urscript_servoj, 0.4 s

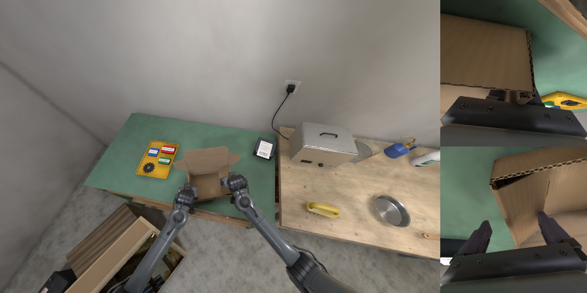R joints 2 6 -31 95 22 -72 11, 488 -108 70, 41 0 -91, 1 100 0, 90. L joints 3 13 -37 90 14 -61 24, 488 127 23, 49 3 -87, 2 100 4, 28. Torso joints 697. Base. Camera 228 -10 875, 51 -8 -85, -15 -99 0
servoj([0.0386, 0.1067, -0.5404, 1.6636, 0.3779, -1.2610, 0.1928]) # right
rq_move(11) # right
servoj([0.0537, 0.2342, -0.6435, 1.5639, 0.2499, -1.0693, 0.4150]) # left
rq_move(179) # left
set_torso([0.697])
set_base([0.000, 0.000, 0.0000])

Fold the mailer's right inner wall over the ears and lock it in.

servoj([0.0387, 0.1719, -0.6596, 1.5991, 0.4627, -1.1049, 0.2294]) # right
rq_move(143) # right
servoj([0.0545, 0.2428, -0.6727, 1.5491, 0.2810, -1.0406, 0.4188]) # left
set_base([0.000, 0.000, -0.0001])
